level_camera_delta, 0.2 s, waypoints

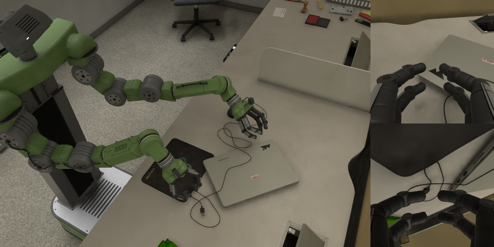R -21 1016 578, 56 74 -37, 76 -29 58, 16, tips 18 -16 131, 18 16 131, -18 16 130, -18 -16 131. L 265 991 849, 63 54 -56, -66 0 -75, 20, tips 18 18 146, 18 -18 147, -18 -18 146, -18 28 149. Camera 1075, -4 74 67, 100 5 0

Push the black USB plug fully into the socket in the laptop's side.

R503507506488487507501t500500500i500501501m500500501r500500501 L458483492501503501501i500500499m500500500r500491498
